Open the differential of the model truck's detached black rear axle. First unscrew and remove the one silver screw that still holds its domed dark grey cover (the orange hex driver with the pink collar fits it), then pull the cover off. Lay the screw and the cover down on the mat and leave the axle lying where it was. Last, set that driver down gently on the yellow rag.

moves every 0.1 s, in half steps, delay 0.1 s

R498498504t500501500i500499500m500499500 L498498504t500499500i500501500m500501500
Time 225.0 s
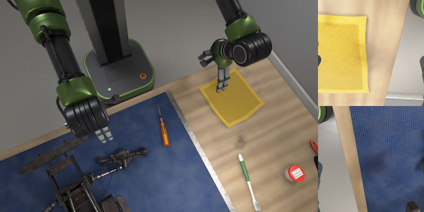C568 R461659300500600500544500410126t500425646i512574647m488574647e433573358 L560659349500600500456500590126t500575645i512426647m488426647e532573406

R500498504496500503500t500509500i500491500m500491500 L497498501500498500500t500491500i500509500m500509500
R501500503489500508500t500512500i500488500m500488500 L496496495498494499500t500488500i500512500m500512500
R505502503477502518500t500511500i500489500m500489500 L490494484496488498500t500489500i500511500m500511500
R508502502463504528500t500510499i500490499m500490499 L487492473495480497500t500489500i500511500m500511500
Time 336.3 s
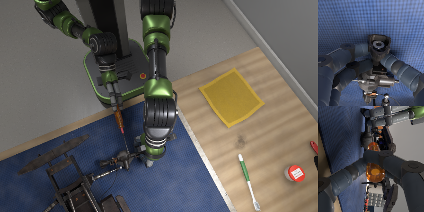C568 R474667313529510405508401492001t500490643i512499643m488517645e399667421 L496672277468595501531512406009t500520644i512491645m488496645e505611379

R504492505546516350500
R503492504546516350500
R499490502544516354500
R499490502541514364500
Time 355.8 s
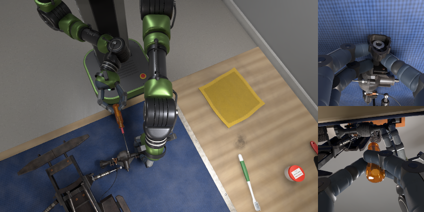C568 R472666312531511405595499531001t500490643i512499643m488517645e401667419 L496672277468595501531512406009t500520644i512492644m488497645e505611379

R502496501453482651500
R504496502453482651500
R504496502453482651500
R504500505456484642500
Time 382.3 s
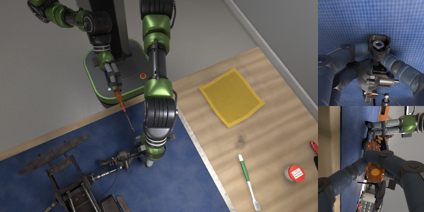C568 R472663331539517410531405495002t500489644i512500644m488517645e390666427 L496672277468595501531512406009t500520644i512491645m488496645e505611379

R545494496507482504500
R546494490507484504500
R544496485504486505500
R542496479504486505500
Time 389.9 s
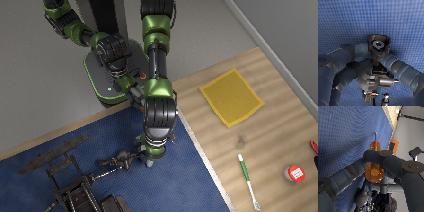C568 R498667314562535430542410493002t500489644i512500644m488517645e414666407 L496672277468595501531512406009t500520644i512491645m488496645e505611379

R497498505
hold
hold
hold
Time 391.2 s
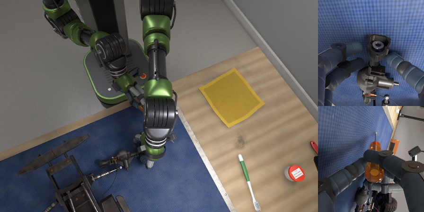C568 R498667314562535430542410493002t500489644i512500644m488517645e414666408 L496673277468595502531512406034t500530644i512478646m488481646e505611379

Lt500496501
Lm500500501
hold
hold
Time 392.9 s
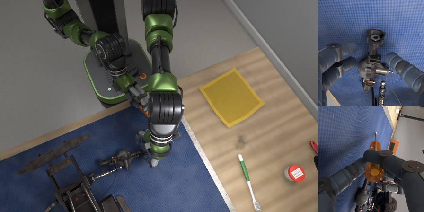C568 R498667314562535430542410493002t500489644i512500644m488517645e414666408 L499665277469595500532511406036t500528646i512474646m488474647e507614381

L594500510484480487500
L597514512482480486500
L588526512483482489500
L574534509487484491500
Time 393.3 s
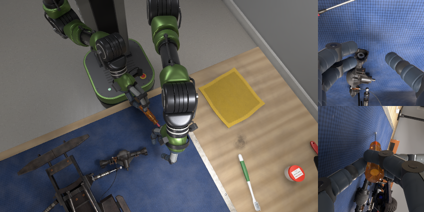C568 R498667314562535430542410493002t500489644i512500644m488517645e414666408 L515663278476596489542500409036t500528646i512474646m488474647e511622386

L553536507490488493500
L533534506
L517524502
L505518503498498499500
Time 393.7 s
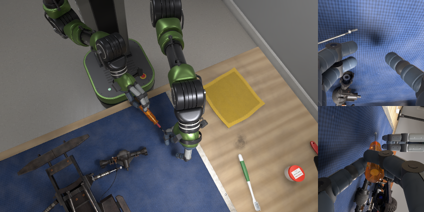C568 R498667314562535430542410493002t500489644i512500644m488517645e414666408 L525669279481596481549492413036t500528646i512474646m488474647e514628390

L502510501
hold
hold
hold
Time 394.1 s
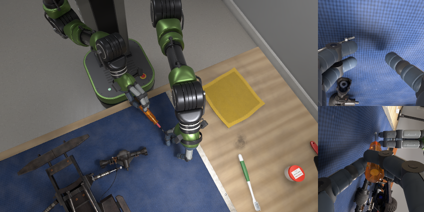C568 R498667314562535430542410493002t500489644i512500644m488517645e414666408 L526671279482596480550492414036t500528646i512474646m488474647e514629390

hold
L498500504
hold
L498504504
L499506502
L499508502
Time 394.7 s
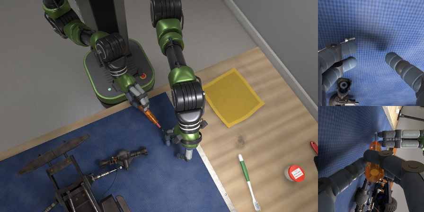C568 R498667314562535430542410493002t500489644i512500644m488517645e414666408 L526672279482596480550492414036t500528646i512474646m488474647e514629390

L501508503
L501506503
hold
L498504504
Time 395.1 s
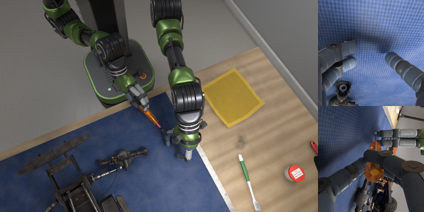C568 R498667314562535430542410493002t500489644i512500644m488517645e414666408 L526673279482596480550492414036t500528646i512475646m488474647e514629391

Li500499501
Li500498501
hold
L499502502
Li500497502
hold
R498498504 Li500496502
R498498504500500500500
R497498505
R495498506498500499500t500520489i500503501m500465479
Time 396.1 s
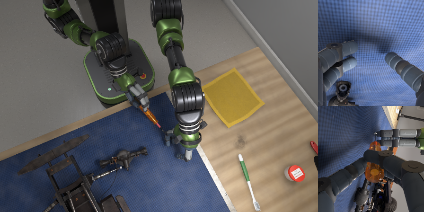C568 R498667314562535430542410493002t500489644i512500644m488517645e414666408 L526673279482596480550492414036t500528646i512475647m488474647e514629390

R494498508t500524487i500500499m500463477 Li500496502
R493498510498500499500t500527484i500497498m500460475 Li500496501
R493498510497500496500t500522488i500502501m500463478
R493498510497500496500t500518491i500506503m500466481
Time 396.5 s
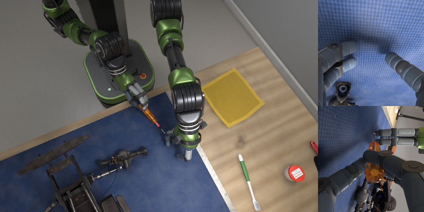C568 R497667315562534429542409494002t500489644i512499643m488517645e412666409 L526674279482596480550492414036t500528646i512475647m488474647e514629390

R493496510497500496500 Li500496501
R495496506496500498500
hold
hold
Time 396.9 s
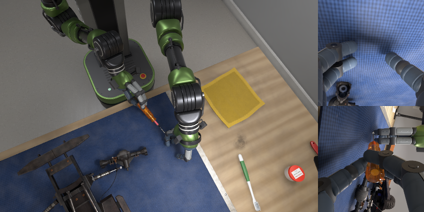C568 R496667316563531429540408495002t500489644i512499644m488517645e411667411 L526674279482596480550492414036t500528646i512474647m488474647e514629391

Li500496500
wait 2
L499494502
L498488504
L498482504501500498500
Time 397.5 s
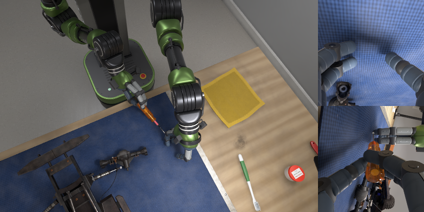C568 R496667316563531429540408496002t500489644i512499644m488517645e410667411 L526674279482596480550492414037t500528646i512472647m488474647e514629391

L498478504502500496500i500502500
L493480505506500492500
L489486508511500488500i500503500
L486492511515500485500
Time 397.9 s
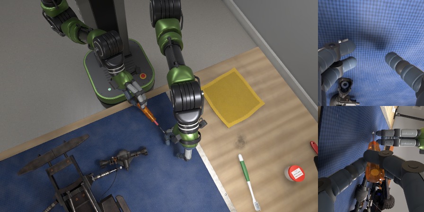C568 R496667316563531429540408496002t500489644i512499644m488517645e410667411 L525671279484597482550492413037t500528646i512472647m488474647e514629390

L485496512515500483500
L483498511515500483500
L486500511513500484500
L489502508510500489500
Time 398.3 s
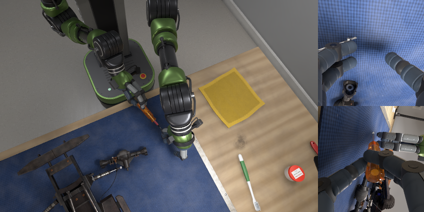C568 R496667316563531429540408495002t500489644i512499644m488517645e410667411 L523670281493599491549495413037t500528646i512474647m488474647e510626388

L492504507
hold
L501500503
hold
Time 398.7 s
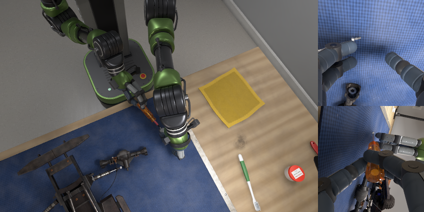C568 R496667316563531429540408495002t500489644i512499644m488517645e410667411 L522671282497600494549497413037t500528646i512474647m488474647e509624386

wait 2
L498500504
L498504504
L498506504
L498508504
L500508504
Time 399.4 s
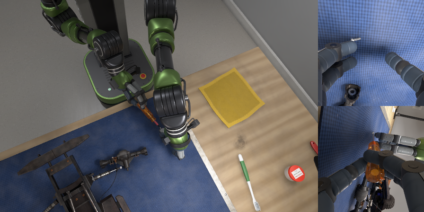C568 R496667316563531429540408495002t500489644i512499644m488517645e410667411 L522672282497600494549497413037t500528646i512474647m488474647e509624386

L500506504
L501506503
L501506503
L501506503
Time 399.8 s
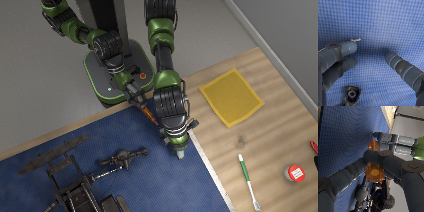C568 R496667316563531429540408495002t500489644i512500644m488517645e410667411 L522673282497600494549497413036t500528646i512474647m488474647e509624387

L501508503
hold
hold
hold
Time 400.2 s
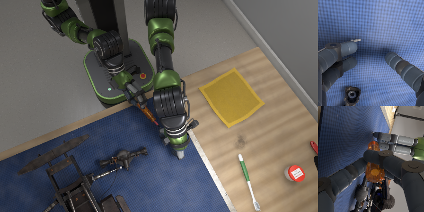C568 R496667316563531429540408495002t500489644i512500644m488517645e410667411 L522673282497600495549497413036t500528646i512474646m488474647e509624386

R498498504 L501506503
R497498505
R496498507
R495498509t500522488i500502501m500464478
R494498508t500526485i500499499m500461475
R493498510t500529482i500496498m500459473 L500504504
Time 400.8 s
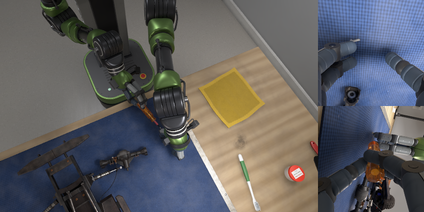C568 R495667317563531429540408495002t500489644i512499644m488517645e410667411 L522673282497600495549497413037t500528646i512473646m488474647e509624386

R493496510
R493496510i500497499 Li500502501
R496496507t500524486i500502501m500462476
R496498507t500518491i500507503m500466480
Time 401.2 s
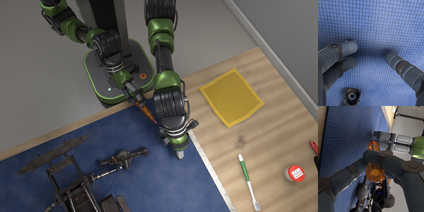C568 R494667318563531428540408495001t500490644i512499643m488517645e409667412 L522674282497600495549497413036t500528646i512475647m488474647e509624387

Rm500466481
Ri500506502 Li500499500
L499498502
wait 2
L501496503
L502492501
